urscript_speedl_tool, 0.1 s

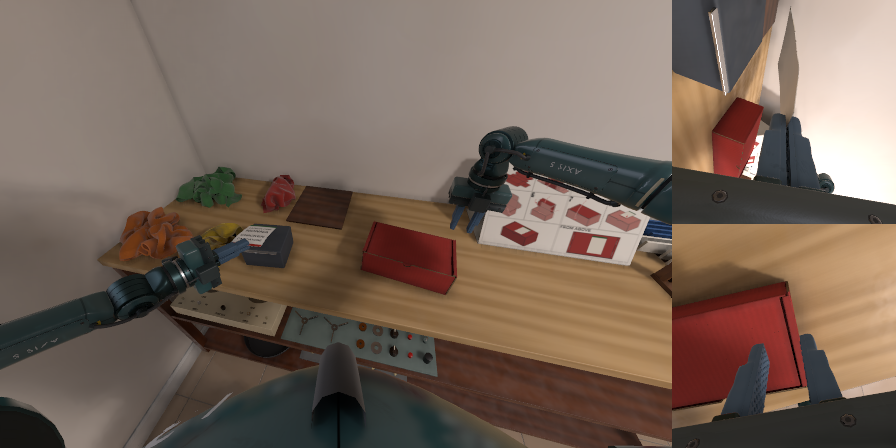R 320 384 421, 0 100 0, 94 0 -34, 28. L -222 395 363, 66 16 74, 3 -98 19, 0. Base. Head 0 42. Camera 1346, 0 67 74, 100 0 0

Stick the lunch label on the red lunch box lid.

speedl(in_tool([0.000, 0.000, 0.000, 0.00, 0.00, 0.00]), a=5) # right
rq_move(189) # right
speedl(in_tool([0.000, 0.000, 0.000, 0.00, 0.00, 0.00]), a=5) # left
rq_move(248) # left
set_base([0.000, 0.000, 0.00])
set_head([0.00, 0.00])
